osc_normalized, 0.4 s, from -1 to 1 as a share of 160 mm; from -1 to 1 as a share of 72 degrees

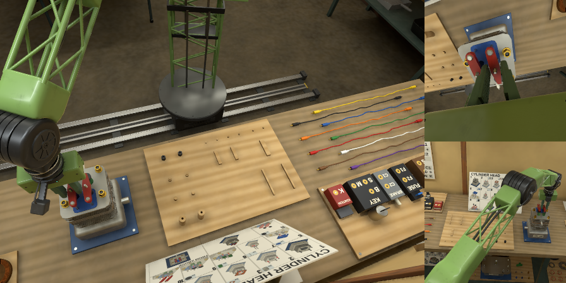R 1089 -312 220, 1 1 -100, 30 -95 -1, 22. Base. Camera 1339 -40 864, -53 9 -85, 4 100 9

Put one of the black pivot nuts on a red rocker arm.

[-0.028, 0.031, 0.293, 0.000, 0.000, 0.000, 0.51, 0.000, 0.000, 0.000]
